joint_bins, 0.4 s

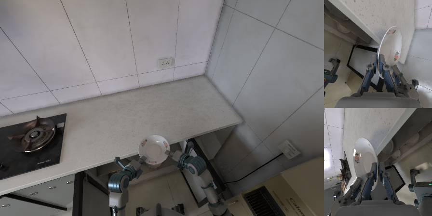R joints -2 14 -19 130 26 -71 61, 421 -68 474, 58 52 -62, -26 -61 -75, 5. L joints -15 -9 -10 137 10 -76 54, 393 78 478, 67 -39 -63, 44 -47 76, 5. Torso joints 408. Base. Camera 72 -8 1279, 66 -4 -75, -7 -100 0

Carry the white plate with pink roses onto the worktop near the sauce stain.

172 99 113 72 113 133 128 0 175 146 163 89 167 121 120 0 128 128 128 128
